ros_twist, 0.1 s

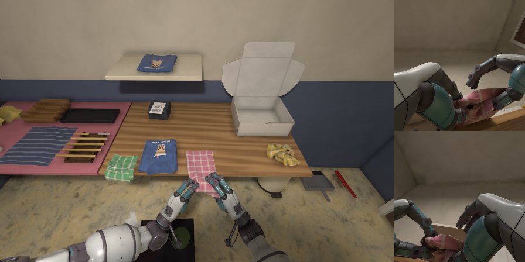R 565 -58 818, 76 64 -5, 4 3 100, 56, tips 21 20 153, 30 96 154, 6 96 154. L 569 11 792, 77 -63 -6, -4 4 -100, 0, tips 22 -46 152, 30 -65 154, 5 -64 153. Base. Head 0 43. Camera 166 0 1503, 73 0 -68, 0 -100 0

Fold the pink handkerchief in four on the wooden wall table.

right_twist: {linear: {x: -0.013, y: 0.001, z: -0.018}, angular: {x: -0.02, y: 0.04, z: 0.03}}
right_gripper: {position: 0.046}
right_thumb: {thumb_x: 0.000, thumb_y: 0.000, thumb_z: 0.000}
right_index: {index_x: 0.000, index_y: -0.010, index_z: 0.000}
right_middle: {middle_x: 0.000, middle_y: -0.010, middle_z: 0.000}
left_twist: {linear: {x: 0.000, y: 0.000, z: 0.000}, angular: {x: 0.00, y: 0.00, z: 0.00}}
left_gripper: {position: 0.000}
left_thumb: {thumb_x: 0.000, thumb_y: 0.000, thumb_z: 0.000}
left_index: {index_x: 0.000, index_y: 0.000, index_z: 0.000}
left_middle: {middle_x: 0.000, middle_y: 0.000, middle_z: 0.000}
cmd_vel: {linear: {x: 0.000, y: 0.000}, angular: {z: 0.00}}
head: {pan: 0.00, tilt: 0.00}
